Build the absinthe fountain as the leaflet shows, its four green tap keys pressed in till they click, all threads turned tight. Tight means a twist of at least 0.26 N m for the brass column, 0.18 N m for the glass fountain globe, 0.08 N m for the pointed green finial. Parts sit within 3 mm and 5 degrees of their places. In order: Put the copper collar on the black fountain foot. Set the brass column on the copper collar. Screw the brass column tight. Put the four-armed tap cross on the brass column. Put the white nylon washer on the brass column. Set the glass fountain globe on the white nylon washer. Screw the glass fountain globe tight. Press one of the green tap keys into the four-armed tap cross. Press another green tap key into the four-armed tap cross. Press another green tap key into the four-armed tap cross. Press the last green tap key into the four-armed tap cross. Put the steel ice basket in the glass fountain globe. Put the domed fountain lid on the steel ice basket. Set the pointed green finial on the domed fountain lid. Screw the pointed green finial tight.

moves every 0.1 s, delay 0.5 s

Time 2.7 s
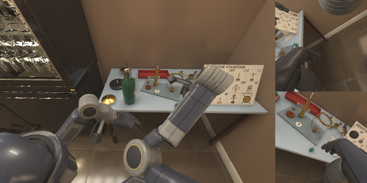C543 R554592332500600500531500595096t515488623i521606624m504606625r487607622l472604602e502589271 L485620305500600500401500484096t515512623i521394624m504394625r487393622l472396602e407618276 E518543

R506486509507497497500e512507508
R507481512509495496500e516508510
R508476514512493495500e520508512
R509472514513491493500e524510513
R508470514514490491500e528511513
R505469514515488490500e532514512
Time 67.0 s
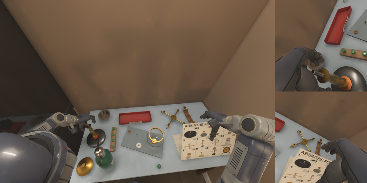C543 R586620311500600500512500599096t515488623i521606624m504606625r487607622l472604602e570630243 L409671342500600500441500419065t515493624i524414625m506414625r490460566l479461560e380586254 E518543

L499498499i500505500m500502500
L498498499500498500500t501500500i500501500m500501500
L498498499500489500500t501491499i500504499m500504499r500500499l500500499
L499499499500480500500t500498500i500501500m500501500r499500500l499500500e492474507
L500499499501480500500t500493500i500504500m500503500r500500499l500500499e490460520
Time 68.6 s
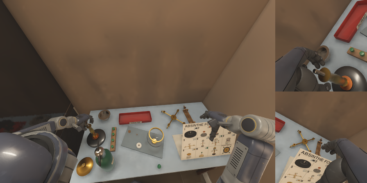C543 R586620311500600500512500599096t515488623i521606624m504606625r487607622l472604602e570630244 L409670342500600500464500407044t515483625i524424626m506424625r490460566l479461559e378573259 E518543

Lt500495500i500507500m500505500
Lt500501500i500507500m500505500
Lt500501500i500501499m500505500
Lt501489498i499507498m500503499r500499499
L500499498t502474493i498512496m500508496r500500497l500500498
Lt503468489i498516495m500512494
Lt502474492i498514496m500510496r500500497l501500497
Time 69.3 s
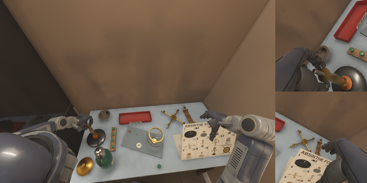C543 R586620311500600500512500599096t515488623i521606624m504606625r487607622l472604602e570630244 L409670342500600500464500407032t515478625i524431626m506430625r490460566l479461559e377573259 E518543

Li498515496r500500497
Lm499511496r500500497l501500498
Lr500500497l500500498
hold
L500499499500502500500t502474492r500500497l500500498
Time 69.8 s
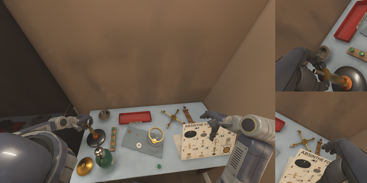C543 R586620311500600500512500599096t515488623i521606624m504606625r487607622l472604602e570630243 L409670342500600500464500407028t515475624i524433626m506432625r490460564l479461558e377573259 E518543

L500499499500511500500
L500499499500520500500t502472491i497516495m500512496r500499498l500499498
L500499499500523500500t502469489i497518494m500513495
L500499499501524500500t503466487i497520493m500515494r499499499l500499499
L500499499501532500500r499499499l500499499
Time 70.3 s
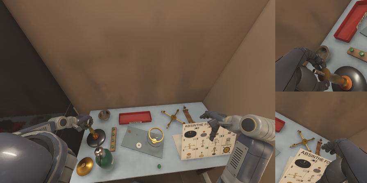C543 R586620311500600500512500599096t515488623i521606624m504606625r487607622l472604602e570630243 L409670342500600500464500407028t515475624i524433626m506432625r491460560l479461555e377573259 E518543

L500499499500544501500e505509533
L500500499500551501500r500499499l500499499
L500500499500553500500
L500500499500553500500
L501500499500554500500r500498499e519495556
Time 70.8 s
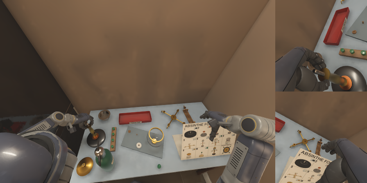C543 R586620311500600500512500599096t515488623i521606624m504606625r487607622l472604602e570630244 L409670342500600499439500421028t516475624i524433626m506432625r491460558l479460552e380586255 E518543

L501500499500554500500
L501500499500554501500e524491548
L501499498500554501500
L501499498500554501500e521490533
L501500499500540501500
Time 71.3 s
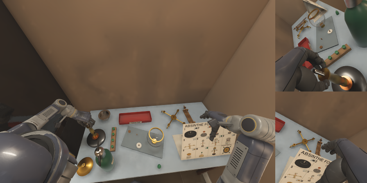C543 R586620311500600500512500599096t515488623i521606624m504606625r487607622l472604602e570630244 L409670342500600500400500507027t516475624i524433626m506432625r490458556l478458551e386589278 E518543

L501499499500518500500
L500499498500504500500
hold
Lt502468488i497519493m500514494
Lt501484496i498509498m500507498
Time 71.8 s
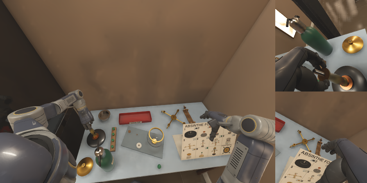C543 R586620311500600500512500599096t515488623i521606624m504606625r487607622l472604602e570630243 L409670342501600500454500589027t516475624i524433626m506432625r490457556l478458551e397584301 E518543

Lt501500500i500499500m499500500
Lt500501500i500498500m500498500
Lt500502500i500497500m500497500
L501500499500486501500t500503500i500497500m500496500
L501500499500464501500t500508500i500492500m500492500r500502502l500501502e491506487
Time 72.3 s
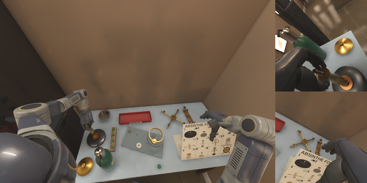C543 R586620311500600500512500599096t515488623i521606624m504606625r487607622l472604602e570630243 L409670342501600500469500595028t516475624i524433626m506432625r490457556l478458551e399583303 E518543

L500499498500451500500t500506500i500494500m500495500r500501504l500501503
L500499498500447499500t500503500r500502507l501503504e479508464
L500499498501447499500l501501505
L500499498501447500500t500499500i499500499r500500504e478507450
L501499498500447500500r500500502l500500503
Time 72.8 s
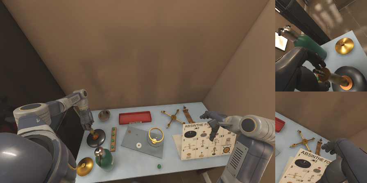C543 R586620311500600500512500599096t515488623i521606624m504606625r487607622l472604602e569630243 L408670342500600500461500592035t516478625i524429626m506429625r490457556l478458551e398584302 E518543

L502498499500447500500r500500502
L501498499500447500500l500500502e491503447
L501499499500447500500r500500502
L501499499501453500500r500501501e494490466
L502499499501464500500e491476485
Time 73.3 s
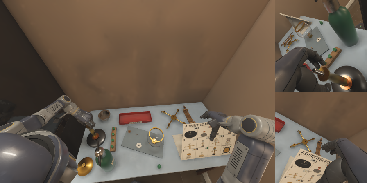C543 R586620311500600500512500599096t515488623i521606624m504606625r487607622l472604602e570630243 L409670342500600500402500517045t516484625i524424626m506423625r490459563l479461557e387588281 E518543

L501500499500470500500e487457507
L501500499500472500500e488440531
L500499500501482500500
L500498500
hold
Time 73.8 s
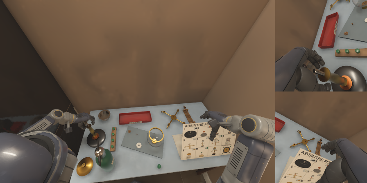C543 R586620311500600500512500599096t515488623i521606624m504606625r487607622l472604602e570630244 L409670342500600500431500427045t516483625i523424625m506423625r490459566l478461559e381588255 E518543

hold
L500498499500500500500
hold
Lt499495500i500504500m500505500
L500500499
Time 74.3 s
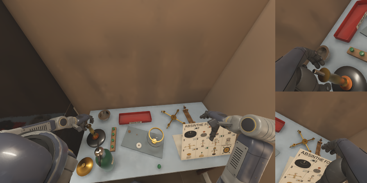C543 R586620311500600500512500599096t515488623i521606624m504606625r487607622l472604602e570630243 L409670342500600500464500407045t516483625i523424625m506423625r490460566l478461559e377568264 E518543

Lt500495500i500504500m500505500
Lt500495500i500504500m500505500
Li500504500m501505500
Lt500500499i500504500m501505500
L501499499t500495499i500501500m500502499
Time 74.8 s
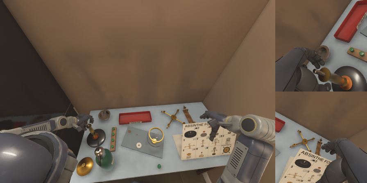C543 R586620311500600500512500599096t515488623i521606624m504606625r487607622l472604602e570630244 L409670342500600500464500407043t515482625i523424625m506425625r490460566l478461559e377568264 E518543

Lt502481495i499507499m499508497r500499498l501500498
Lt503468489i499512496m499513494r500500497
Lt504465486i498515495m499516493l501500497
Lt504466487i498516495m500517493r500500497
Lr500500497l500500498
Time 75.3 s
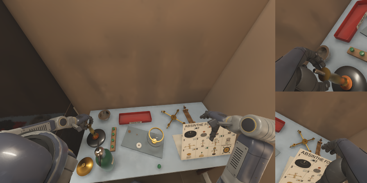C543 R586620311500600500512500599096t515488623i521606624m504606625r487607622l472604602e570630244 L409670342500600500464500407032t515477625i524430625m507431626r490460566l478461559e377568264 E518543

Lr500500497l500500498
Lr500500497l500500498
L502499499500505500500
L501500499500517500500r500499497l500499498
L501500499500526500500
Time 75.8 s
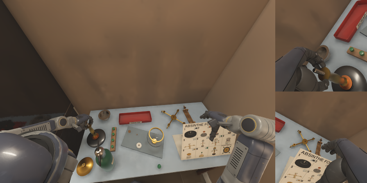C543 R586620311500600500512500599096t515488623i521606624m504606625r487607622l472604602e570630244 L409670342500600500464500407028t515474624i524431625m505432625r490460563l479460556e377568264 E518543

L501499499501529500500
L501499499501537500500r499499499l500499498e507522512
L501500499500547499500
L501500499500552499500
L502500498500553500500r500498499
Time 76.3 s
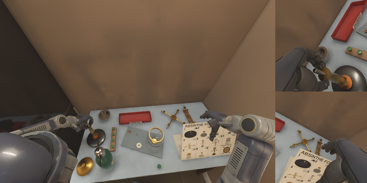C543 R586620311500600500512500599096t515488623i521606624m504606625r487607622l472604602e570630243 L408670342500600499454499411028t515474624i524431625m506432625r491460558l479460553e378575258 E518543

L502500498500554500500e516498555
L501500497500554500500
L501500497500553500500e522492552
L501500497500554501500
L500499497500554501500
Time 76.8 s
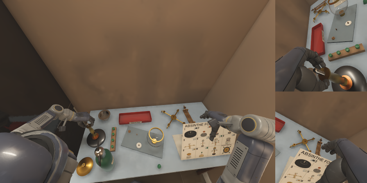C543 R586620311500600500512500599096t515488623i521606624m504606625r487607622l472604602e570630244 L408670342500600500405500469028t516474624i524431625m506432625r490458557l478459551e383588268 E518543

L500499497499553501500e522491533
L500500497499538501500
hold
L499499497500503500500
hold
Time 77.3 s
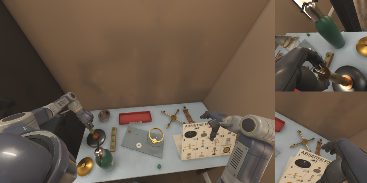C544 R586620311500600500512500599096t515488623i521606624m504606625r487607622l472604602e570630243 L409670342500600501424500565028t516474624i524431625m506432625r490457556l478459551e393585295 E518543

Lt502469489i498514496m499515494
Lt501486497i499507499m500507498
Lt500501500i500499500m501500500
L500500498t500502500i500498500m501498500
L500500498500499501500t500502500i500497500m500497500
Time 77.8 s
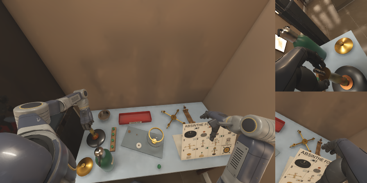C544 R586620311500600500512500599096t515488623i521606624m504606625r487607622l472604602e570630243 L409670342501600500469500595027t516474624i524431625m506432625r490457556l478459551e398582303 E518543

L499500498500484501500t500502500i500496500m500496500
L500500499500462500500t500507500i500494500m500493500r500501502l500501502e490506485
L500499499500450500500i500496500m500495500r500502506l500502505
L499498499500447500500t500504500r500501504l500501504
L500499498501447500500t499500500r500503504l501502503e477508456
L501499498501447500500t500499500r500502504l501501504
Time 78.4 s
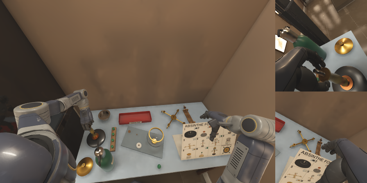C543 R586620311500600500512500599096t515488623i521606624m504606625r487607622l472604602e570630243 L409670342500600500468500595033t515478624i524429625m506430625r490457556l478459551e398582303 E518543

L501499498500447500500e482505448
L501499499500447500500l500499503
L501498499500447500500r500500502l500500501e490501448
L501499499501447500500r500499501l500500501
L501499499501456500500r500499501e494489468
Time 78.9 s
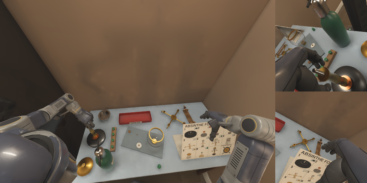C543 R586620311500600500512500599096t515488623i521606624m504606625r487607622l472604602e570630243 L408671342500600500406500535045t515484624i524424625m506424625r490459561l478461555e389587287 E518543

L502498499500467500500e492479488
L501499499500472500500e490466506
L501500499500474500500e490450525
L500499499501481500500
hold
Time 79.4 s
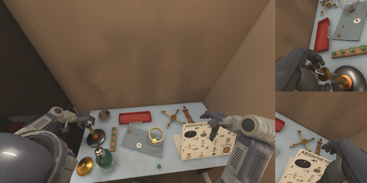C543 R586620311500600500512500599096t515488623i521606624m504606625r487607622l472604602e570630243 L408671342500600500422499438044t515483624i524424625m506424625r490460565l479461559e382588258 E518543

hold
hold
L500499499t500495500i500504500m500505500
hold
Lt500495500i500504500m500505500
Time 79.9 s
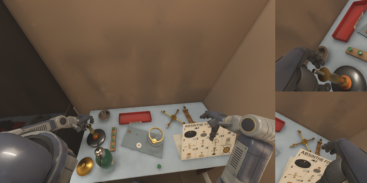C543 R586620311500600500512500599096t515488623i521606624m504606625r487607622l472604602e570630243 L409670342500600500463500407044t515483624i524424625m506424625r490460566l479461560e377569263 E518543

Lt500496500i500504500m500505500
Lt500496500i500504500m500505500
Lt500501500i500504500m500505500
Li500504500m500500499
Lt500491498i499503499m500504498
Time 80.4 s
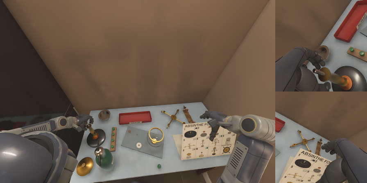C543 R586620311500600500512500599096t515488623i521606624m504606625r487607622l472604602e570630244 L409670342500600500464500407037t515480624i524427625m506428625r490460566l479461560e377568264 E518543

Lt502477494i498509498m499511496r500500498l501499498
Lt503468490i498514496m499515495r500500497
Lt502475493i499511497m500513496l501500497
Li499512497m500513495r500500497l500500497
L501499499500499500500r500500497
Lr500500497l500500498
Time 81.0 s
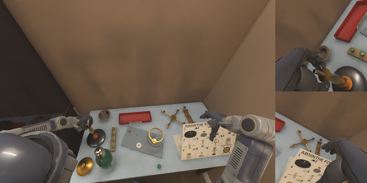C543 R586620311500600500512500599096t515488623i521606624m504606625r487607622l472604602e570630243 L409670342500600500464500407030t515477624i524432625m506432625r490460566l479461560e377568263 E518543

L501500499500503500500r500500497l500499498
L500500499500514500500
L500499498500524500500t502474492i498512496m499513495r500499497l500499498
L500499498500528500500t502471490i498514496m499515494l500499498
L500500499500534500500t502468488i498516495m500517493l500499498
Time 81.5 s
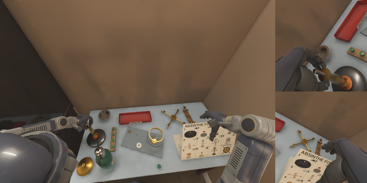C543 R586620311500600500512500599096t515488623i521606624m504606625r487607622l472604602e570630243 L409670342500600500465500406028t515475624i524432625m506432625r490460561l479460555e377567264 E518543

L500500499500544500500t502467487i498517494r499499499e507516526
L501500498500551500500
L501500499500553500500m499518492r499498499
L501500498500553500500
L500500498500554500500e518495555
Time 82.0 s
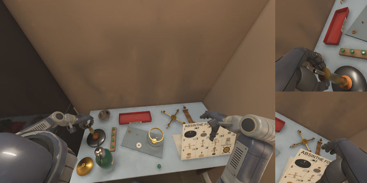C543 R586620311500600500512500599096t515488623i521606624m504606625r487607622l472604602e570630244 L409670342500600499433499426028t516475624i524432625m505432625r491459557l478459552e380583257 E518543

L500500498500554500500
L500500498500554500500e525492549
L500500498500554501500
L500500498500554501500
L500500498499543500500e517493524
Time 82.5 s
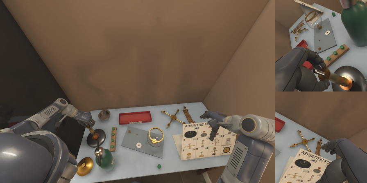C543 R586620311500600500512500599096t515488623i521606624m504606625r487607622l472604602e570630243 L409670342500600500401500513027t515475624i524432625m506432625r490457556l478458551e385588277 E518543

L500500499499521500500
hold
L500500498
hold
hold
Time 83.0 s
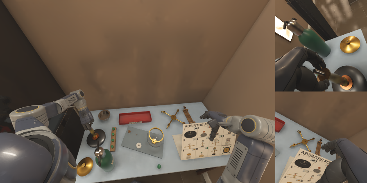C543 R586620311500600500512500599096t515488623i521606624m504606625r487607622l472604602e569630243 L408670342500600500459500591027t515475624i524432625m506433625r490457556l478458551e397584300 E518543

Lt501481495i499509498m500510497
Lt500498500i500501500m500501500
Lt500501500i500499500m500499500
L500500499500497500500t500502500i500497500m500498500
L500500499500478500500t500503500i500496500m500497500
L500500499500457500500t500507500i500493500m500493500r500501502l500501501e487507479
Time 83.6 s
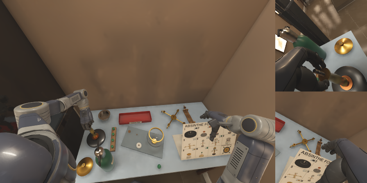C543 R586620311500600500512500599096t515488623i521606624m504606625r487607622l472604602e570630243 L408670342500600500468500595028t515475624i524432625m506432625r490457556l478458551e399582304 E518543

L500499498501448500500r500501504l501502503
L500499498501447500500t500503500l501503504e477507462
L500499498500447500500r500501506l501501505
L501498499500447500500e480507451
L502498499500447500500i499500500r500501505l500500503
L502499498500447500500e488505445
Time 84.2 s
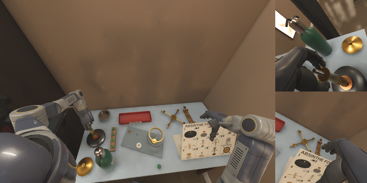C544 R586620311500600500512500599096t515488623i521606624m504606625r487607622l472604602e570630243 L408670342500600500438500579038t515480624i524427625m506428626r490458556l478459551e395584299 E518543

L501499499501447500500l500500502e491499450
L501499499501450500500
L501498499501459500500e494488473
L501498499500469500500e492477492
L501500499500474500500e490463510
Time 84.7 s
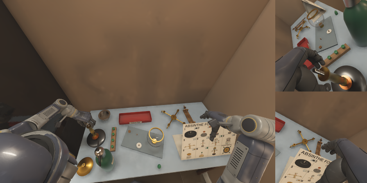C543 R586620311500600500512500599096t515488623i521606624m504606625r487607622l472604602e570630243 L409670342500600499401500488045t515483624i524424625m506424626r490459564l479461558e384588273 E518543

L500500500500476500500e491450528
L500499500501484500500
L501498499501493500500
hold
hold
